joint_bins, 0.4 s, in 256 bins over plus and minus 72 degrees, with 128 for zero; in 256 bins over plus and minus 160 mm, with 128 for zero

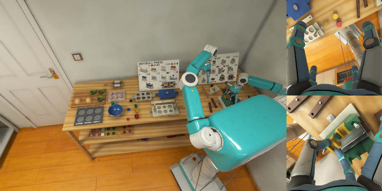R joints 20 68 -29 114 73 -85 145, 370 -379 128, 3 11 -99, -28 -95 -11, 12, tips 0 -16 124, 96 0 108, 0 10 121, -93 0 112. L joints 110 12 -71 54 -76 100 -24, 467 -57 418, 0 0 -100, 0 -100 0, 126, tips 0 73 123, 73 0 123, 0 -73 123, -73 0 123. Torso joints 598. Base. Camera -169 652 1211, 61 -22 -76, -39 -92 -4

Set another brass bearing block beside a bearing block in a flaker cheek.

127 128 128 128 127 128 128 0 128 128 128 128 128 128 128 128 128 128 128 128 128 128 128 128 128 128 128 255 128 128 128 128 128 128 128 128 128 128 128 128 128 128 128 128
